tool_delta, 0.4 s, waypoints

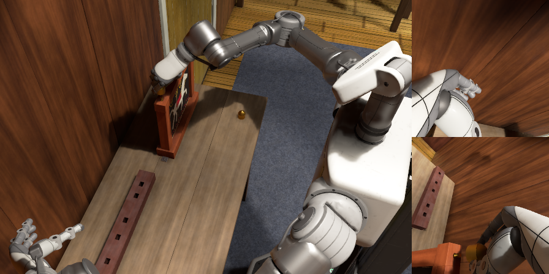R -145 952 980, -36 88 30, -70 -5 -71, 14, tips 15 30 134, 17 71 135, 7 49 67, -12 47 60. L -326 817 418, 25 40 88, 95 -29 -13, 104, tips 9 10 133, 25 -112 135, 7 -113 135, -11 -113 131. Base. Camera 1305, 0 78 63, 100 0 0

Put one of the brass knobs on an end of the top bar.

R506498515500499502486t506525492i504476491m500500500r500499500 L500500500t500500500i500500500m500500500 B500500500
